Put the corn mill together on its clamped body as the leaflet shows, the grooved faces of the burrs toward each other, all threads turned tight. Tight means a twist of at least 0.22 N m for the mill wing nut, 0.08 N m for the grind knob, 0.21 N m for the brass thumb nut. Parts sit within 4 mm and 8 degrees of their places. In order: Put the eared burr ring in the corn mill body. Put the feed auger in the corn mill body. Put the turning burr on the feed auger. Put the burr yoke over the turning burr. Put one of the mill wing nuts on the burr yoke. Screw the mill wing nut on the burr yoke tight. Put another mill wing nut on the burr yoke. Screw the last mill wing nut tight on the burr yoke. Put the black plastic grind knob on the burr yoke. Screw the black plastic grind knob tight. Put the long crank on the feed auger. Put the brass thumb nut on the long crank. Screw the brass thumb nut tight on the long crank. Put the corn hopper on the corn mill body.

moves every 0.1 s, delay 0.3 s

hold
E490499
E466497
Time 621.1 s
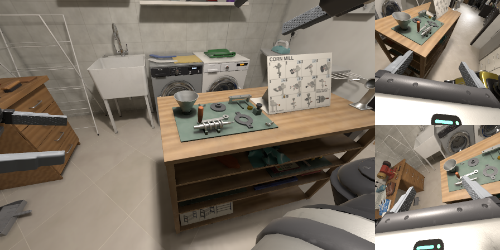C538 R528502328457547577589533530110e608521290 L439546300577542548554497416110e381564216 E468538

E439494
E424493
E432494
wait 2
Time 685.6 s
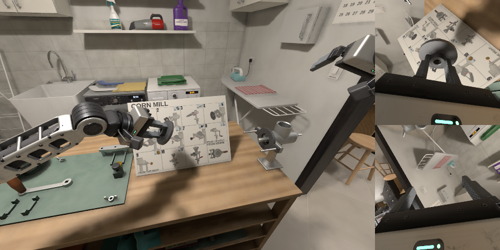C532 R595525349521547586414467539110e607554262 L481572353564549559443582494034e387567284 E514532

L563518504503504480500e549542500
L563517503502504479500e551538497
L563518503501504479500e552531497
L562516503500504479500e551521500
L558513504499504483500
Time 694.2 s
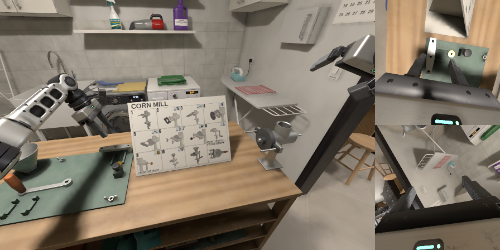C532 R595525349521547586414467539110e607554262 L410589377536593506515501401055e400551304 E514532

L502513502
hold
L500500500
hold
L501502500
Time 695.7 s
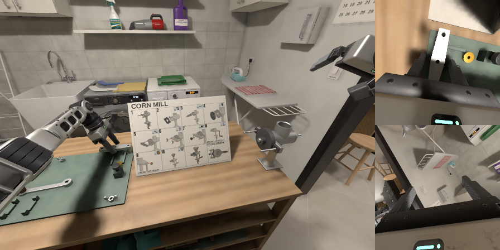C532 R595525349521547586414467539110e607554262 L412615380534594506517500402055e407559305 E514532

L500500500500500500460
L500500500500500500460
L500500500500500500462
hold
hold
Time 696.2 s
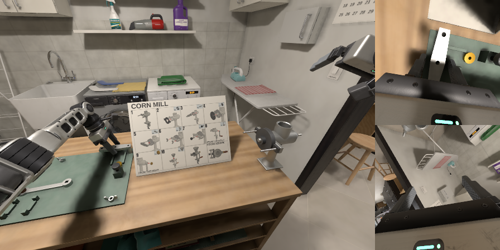C532 R595525349521547586414467539110e607554262 L412615379534594506517500402031e406559305 E514532

hold
L500490500
L500479500
L500463500
L501453499e489483498
L502449495
L504450490500501500500
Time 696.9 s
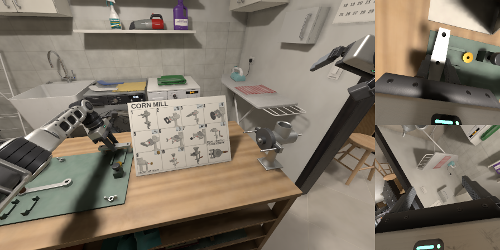C532 R595525349521547586414467539110e607554262 L412610379534594506517500402031e404557305 E514532

L507454485502504499500
L510460480505509498500
L511469477511519496500
L512475476516527495500
L514479474519531495500
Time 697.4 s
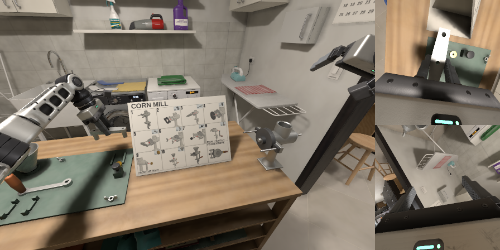C532 R595525349521547586414467539110e607554262 L414584375534594507514502401031e396551300 E514532

L516482471521531495500
L517485467522531495500e470494461
L518488466523530496500
L520490467524529497500
L522492470525528498500
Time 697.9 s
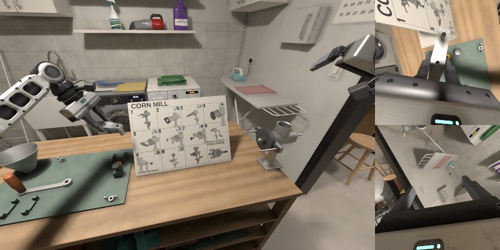C532 R595525349521547586414467539110e607554262 L422573361547587516467534412031e381552284 E514532

L524493475526528499500
L525494479527527500500e491444471
L525496484528526501500e497459479
L525498488529525501500
L527501491529524502500
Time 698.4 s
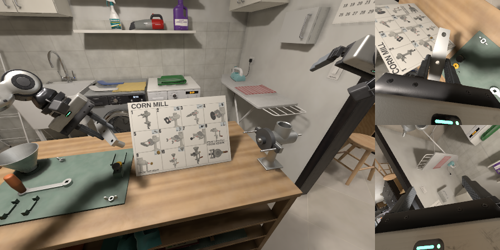C532 R595525349521547586414467539110e607554262 L433569345560576525434564462031e371531264 E514532

L528501494529523503500
L530502496530522504500
L531504499530521504500
L532505503531520505500
L533506505531519505500
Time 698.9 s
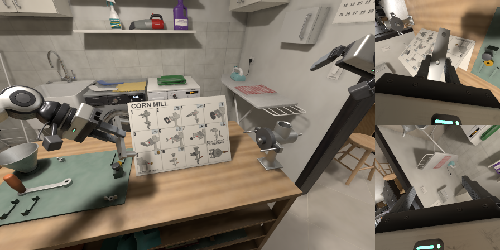C532 R595525349521547586414467539110e607554262 L448569339570564533428563529031e370527261 E514532

L535507506532518505500
L536508507532517506500
L536508508532516507500
L536508508533515507500
L537508508534514507500
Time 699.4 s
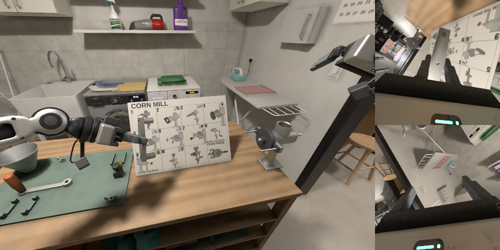C532 R595525349521547586414467539110e607554262 L465573341577550539444524579031e373543270 E514532

L538508508534513507500
L539509508534511507500
L539509508535510507500
L539509508535509508500
L540509509535507508500
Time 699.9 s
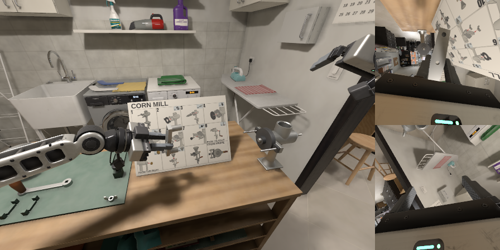C532 R595525349521547586414467539110e607554262 L486577346583535544468464588031e383563280 E514532

L541510509536506508500
L542510509536504508500
L542510509536503508500
L543510509534502508500
L544508510528500506500
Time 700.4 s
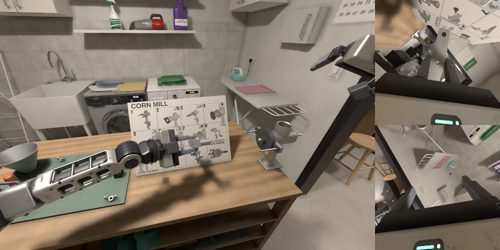C532 R595525349521547586414467539110e607554262 L507582350586516549488414549031e400580287 E514532

L545506509520499504500
L544504509511499503500
L542502509
L535501508
L526501506
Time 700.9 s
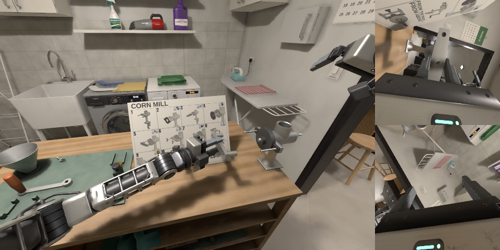C532 R595525349521547586414467539110e607554262 L531586355586500551500400501031e424592290 E514532

L514500503
L504500501
hold
L499500501500500499500
L500499500
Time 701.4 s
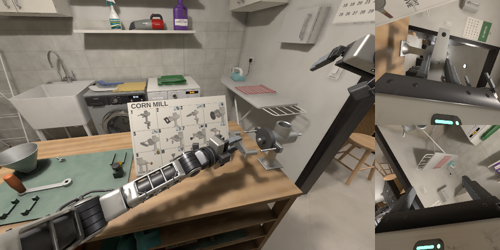C532 R595525349521547586414467539110e607554262 L545587358586500552501400500031e436592293 E514532

hold
hold
L502500501
L505500501
L506499501
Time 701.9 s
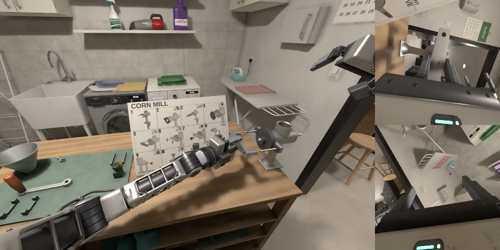C532 R595525349521547586414467539110e607554262 L545587358586500552500400500031e436593293 E514532

L506498501
L505499501
L505500501
L506499501
L506498501
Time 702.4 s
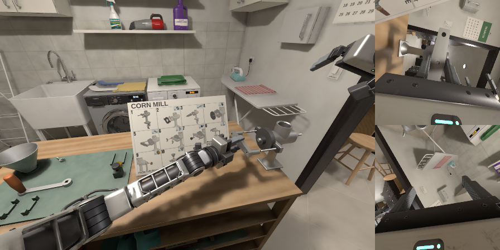C532 R595525349521547586414467539110e607554262 L548587359586500552500400500031e439592293 E514532

L506499501
L505500501
L505499501
L506499501
L506499501
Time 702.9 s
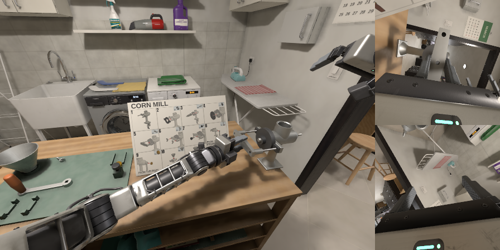C532 R595525349521547586414467539110e607554262 L551587359586500552500400500031e442592294 E514532

L505499501
L505499501
L506499501
L506500501
L506500501
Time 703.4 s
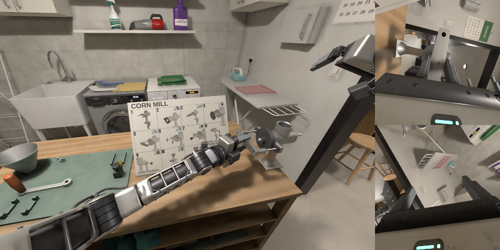C532 R595525349521547586414467539110e607554262 L554587360586500552500400500031e445591294 E514532

L505499501
L505499501
L506499501
L506499501
L505499501
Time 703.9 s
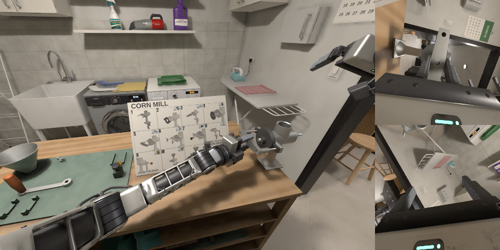C532 R595525349521547586414467539110e607554262 L557587360586500552500400500031e448591295 E514532

L505499501
L506499501
L506500501
L505500501
L505499501
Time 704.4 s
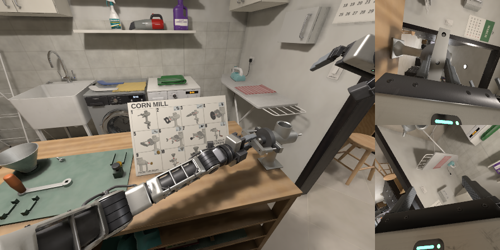C532 R595525349521547586414467539110e607554262 L560587361586500552500400500031e451590295 E514532

L506499501
L506499501
L506499501
L505499501
hold
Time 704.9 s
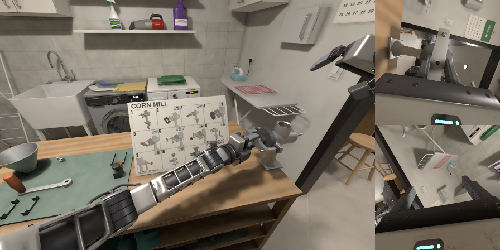C532 R595525349521547586414467539110e607554262 L563587362586500552500400500031e454589295 E514532

hold
hold
L500500500
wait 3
L501500500500500500518
hold
hold
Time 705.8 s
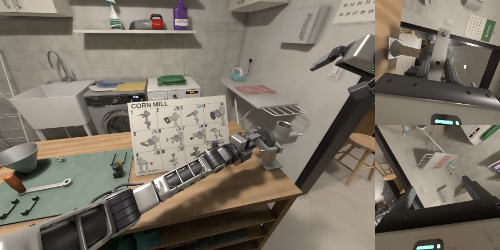C532 R595525349521547586414467539110e607554262 L564587362586500552500400500031e455589295 E514532

hold
L498501500
L494501499
L489500498
L483500496
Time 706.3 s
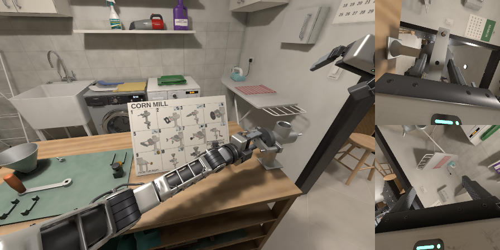C532 R595525349521547586414467539110e607554262 L564587362586500552500400500049e455589295 E514532

L479500495
L480501496
L486500498
L493500499
hold
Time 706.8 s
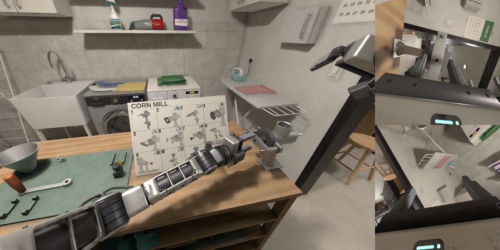C532 R595525349521547586414467539110e607554262 L555587360586500552500400500049e446591294 E514532

hold
L499500500
L491500498
L480500496499500500500
L466501496493498501500
L457502496485495502503
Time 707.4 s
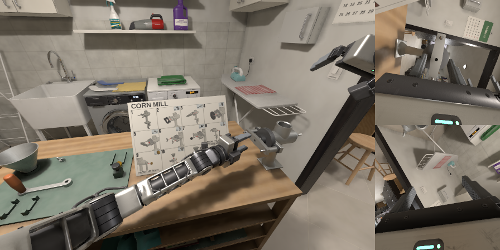C532 R595525349521547586414467539110e607554262 L553587359586500552500400500049e443592294 E514532

L452502497476491504500
L450503498470487504500
L450503499468484504500e482504489
L450504498468481503500e489503492
L450503498469479502500e492500496
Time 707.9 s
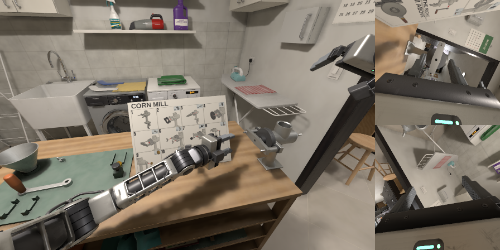C532 R595525349521547586414467539110e607554262 L532588358580517558503403526052e426593290 E514532

L450503498470477502503
L450503498472475502500
L451502498474473502500
L452502498476472501500
L456501498479473501500
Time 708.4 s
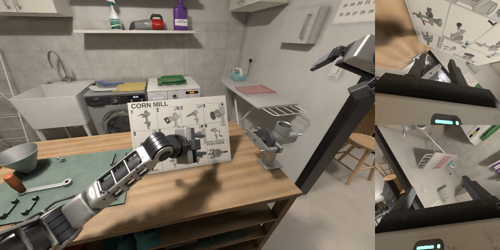C532 R595525349521547586414467539110e607554262 L506589356556555562487432572055e421593288 E514532

L464501498484478501500
L475500498489483501500
L487500499494490501500
L496500500
hold
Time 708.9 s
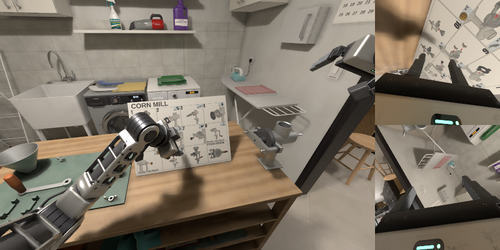C532 R595525349521547586414467539110e607554262 L484590355528578557453459579055e422591290 E514532

hold
B500500501
B500500505
B500500511
B500500516
B500500522
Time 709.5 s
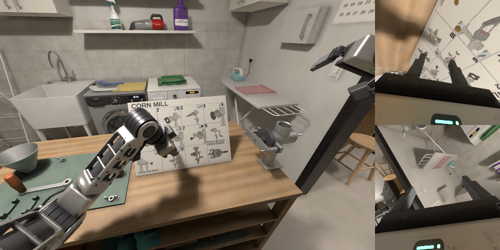C532 R595525349521547586414467539110e607554262 L481590355524580555449462577055e422591291 E514532

B500500527
R499500501 L499500500 B500500533
B500500538
B500500543
B500500548
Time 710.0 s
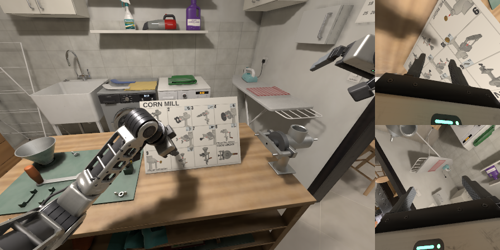C532 R595525349521547586414467539110e606554263 L481590355524580555449462577055e422591291 E514532

B500500552
R499500500 B500500557
L499500500 B500500561
B500500565
B500500569
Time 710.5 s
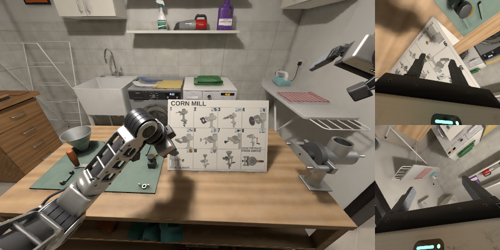C532 R595525350521547586414467539110e606554263 L481590355524580555449462577055e422591291 E514532

B500500572
B500500575
B500500578
R499500500 B500500581
B500500583
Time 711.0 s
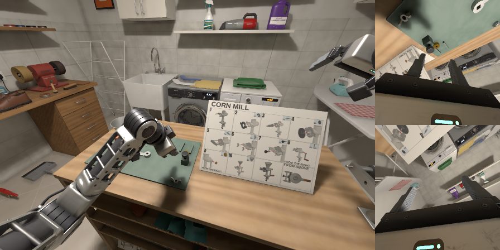C532 R595525350521547586414467539110e606554263 L481590355524580555449462577055e422591291 E514532

B500500585
B500500586
B500500587
L499500500 B500500587
B500500588
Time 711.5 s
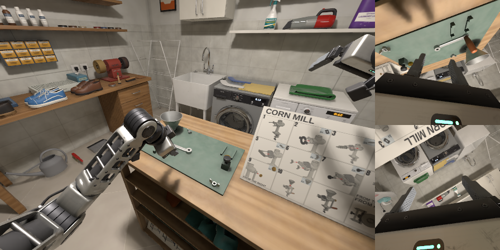C532 R595525350521547586414467539110e606554263 L481590355524580555449462577055e422591291 E514532

B500500588
B500500588
B500500586
B500500585
B500500584
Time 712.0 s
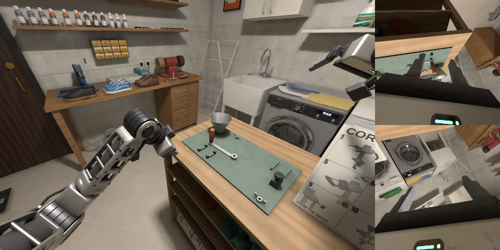C532 R595525350521547586414467539110e606554263 L481590355524580555449462577055e421591291 E514532

B500500583
B500500580
B500500577
L501500500 B500500574
B500500572
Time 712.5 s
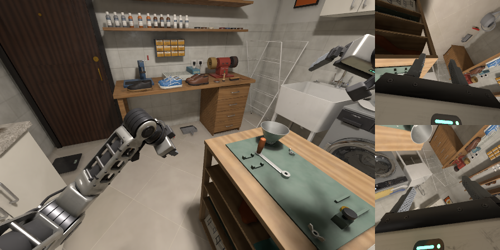C532 R595525350521547586414467539110e606554263 L481590355524580555449462577055e422591291 E514532

B500500568
B500500564
B500500560
R501500500 B500500556
B500500552
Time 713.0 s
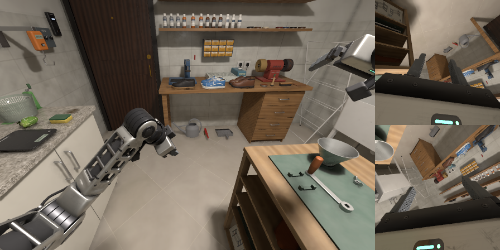C532 R595525350521547586414467539110e606554263 L481590355524580555449462577055e422591291 E514532

R501500499 B500500547
L501500500 B500500542
B500500536
B500500531
B500500526
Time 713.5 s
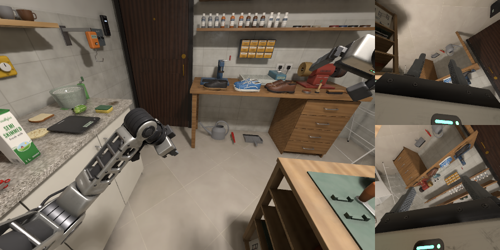C532 R595525349521547586414467539110e607554263 L481590355524580555449462577055e422591291 E514532

B500500521
B500500515
R501500499 L501500500 B500500509
B501500504
B510500501
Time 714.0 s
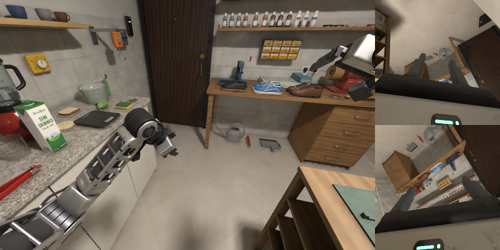C532 R595525349521547586414467539110e607554263 L481590355524580555449462577055e422591291 E514532

B525500499
R501501503 B539500499
B545500500
B540500500
B526500500
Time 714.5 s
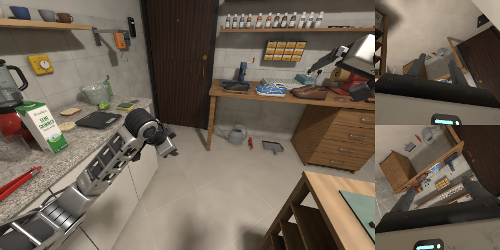C532 R595525349521547586414467539110e607554263 L482590355524579556449462577055e422591291 E514532

hold
B500500497
B498500492
B499500486
B500500481
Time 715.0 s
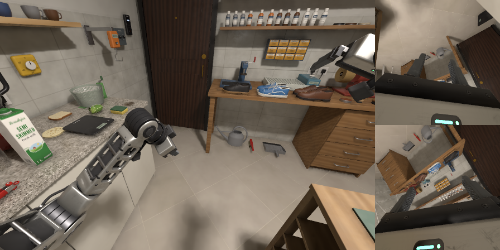C532 R595525349521547586414467539110e607554263 L481590355524580555449462577055e422591291 E514532

B500500476
R501500499 L501500499 B500500472
L501500500 B500500467
B501500462
B501500458
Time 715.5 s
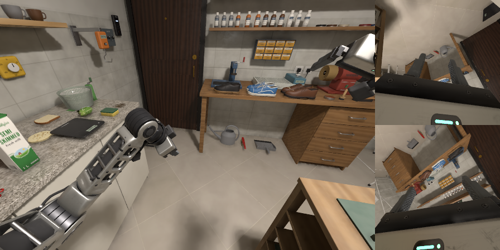C532 R595525349521547586414467539110e607554262 L482590355524580555449462577055e422591291 E514532

B500500454
B500500449
R501500499 B500500445
L501500500 B500500441
B500500438
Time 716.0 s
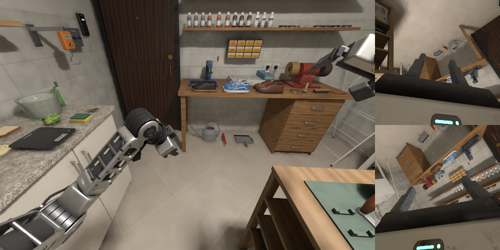C532 R595525349521547586414467539110e607554262 L482590355524580555449462577055e422591291 E514532

B500500434
L500500500500501500500 B500500431
B500500428
B500500425
R500500499 B500500422
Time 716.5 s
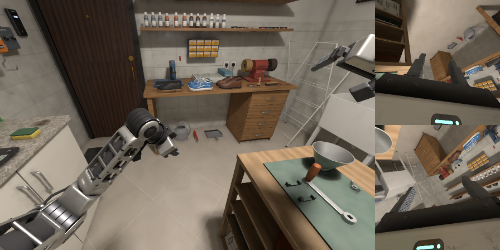C532 R596525349521547586414467539110e607554262 L482590355524580555450462577055e422591291 E514532

B500500420
B500500418
B500500416
L501500500 B500500415
B500500414
